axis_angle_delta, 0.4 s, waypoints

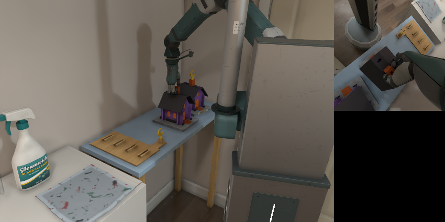R 419 402 160, 55 -21 -81, -78 21 -59, 15, tips 16 42 121, 23 71 93, 5 73 99. Base. Camera -836 202 582, 90 18 -40, 21 -98 2

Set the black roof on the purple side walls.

position: 0.0 0.0 -0.4; rotation: -0.56 -0.82 0.09 0.2; gripper: 0.1; thumb: 0.2 1.0 -0.4; index: 0.0 -0.1 0.0; middle: 0.0 -0.1 0.0
base: 0.0 0.0 0.0
